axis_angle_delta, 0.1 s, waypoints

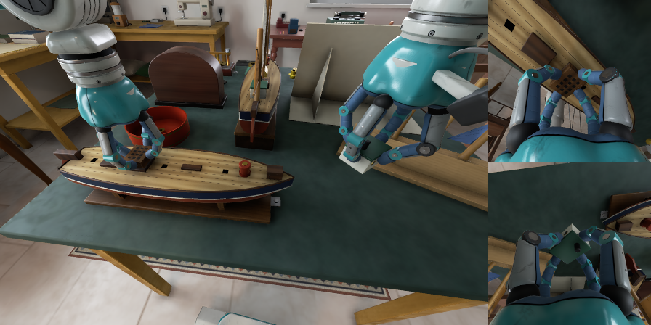R 380 -108 162, 1 1 -100, 71 71 1, 31, tips 0 -22 121, 27 0 121, 0 22 121, -26 0 121. L 355 248 109, 0 1 -100, 100 8 0, 38, tips 0 25 121, 24 0 122, 0 -26 122, -18 0 120. Base. Head 12 44. Camera 157 17 319, 70 15 -70, 21 -98 0

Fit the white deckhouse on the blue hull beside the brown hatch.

right position: 0.0 -0.1 0.0; gripper: 1.6; thumb: 0.0 2.7 -1.7; index: -4.1 0.0 -2.8; middle: 0.0 -3.7 -2.8; ring: 4.1 0.0 -3.0
left position: 0.0 0.1 -0.5; rotation: 1.00 0.08 0.01 0.5; gripper: 2.3; thumb: 0.0 -3.0 -2.0; index: -4.0 -0.2 -3.1; middle: 0.2 4.3 -3.3; ring: 2.9 -0.2 -1.9
base: -0.1 0.0 0.0
